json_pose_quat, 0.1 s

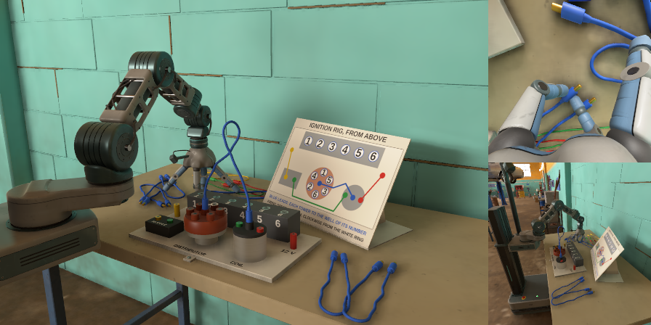R 623 51 6, 0 0 -100, 83 55 0, 11, tips 0 -16 157, 122 0 140, 0 14 157, -122 0 140. Base. Camera -398 -1075 529, 71 65 -27, 67 -74 -2
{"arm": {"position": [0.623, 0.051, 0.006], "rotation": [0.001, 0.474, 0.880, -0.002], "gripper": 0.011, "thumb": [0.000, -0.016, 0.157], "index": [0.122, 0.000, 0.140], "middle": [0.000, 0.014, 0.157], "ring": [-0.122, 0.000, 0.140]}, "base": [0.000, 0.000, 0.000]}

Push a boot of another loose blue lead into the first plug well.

{"arm": {"position": [0.623, 0.051, 0.009], "gripper": 0.000, "thumb": [0.000, -0.009, 0.154], "index": [0.115, 0.000, 0.145], "middle": [0.000, 0.002, 0.150], "ring": [-0.115, 0.000, 0.146]}}
